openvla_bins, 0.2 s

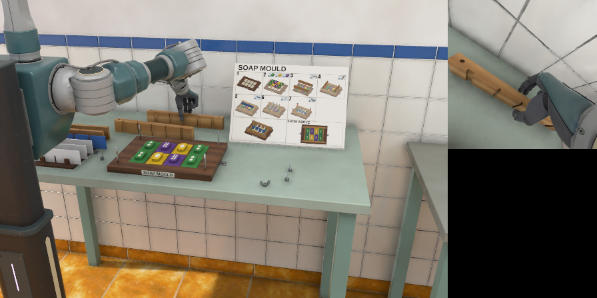R -160 -138 1810, 1 91 41, 29 -40 87, 44, tips 15 17 124, 23 76 125, 7 76 125, -10 41 66, -21 39 59. Base. Camera 669, -1 -91 -42

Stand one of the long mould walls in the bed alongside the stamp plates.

128 131 129 127 128 128 91 128 131 128 128 125 128 128 125 128 128 128 128 128 128 128 128 128 128
